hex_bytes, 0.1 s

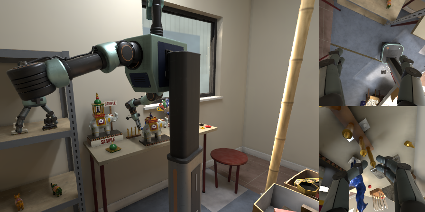R -196 464 1558, 25 94 23, -14 -20 97, 19, tips 0 -18 146, 12 18 147, -12 17 146. L -558 212 777, 0 100 1, 59 -1 81, 126, tips 0 75 145, 12 -74 147, -12 -74 147. Base. Camera 550, 0 17 98, 100 2 0

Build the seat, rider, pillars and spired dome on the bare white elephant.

800800800800800800ECB8008008008008008008007EA801800800800800800800000800800800800800800800800800800800800
